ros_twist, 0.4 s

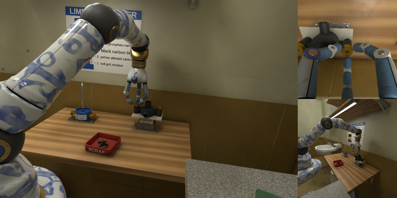R 534 -284 122, -1 0 -100, 64 77 0, 27, tips 0 -21 147, 19 11 146, -18 11 147. Base. Camera -298 -274 414, 95 -7 -32, -5 -100 7

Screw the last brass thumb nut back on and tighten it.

twist: {linear: {x: 0.001, y: 0.001, z: -0.006}, angular: {x: -0.01, y: 0.00, z: 0.33}}
gripper: {position: 0.027}
thumb: {thumb_x: 0.000, thumb_y: 0.000, thumb_z: 0.000}
index: {index_x: 0.000, index_y: 0.000, index_z: 0.000}
middle: {middle_x: 0.000, middle_y: 0.000, middle_z: 0.000}
cmd_vel: {linear: {x: 0.000, y: 0.000}, angular: {z: 0.000}}
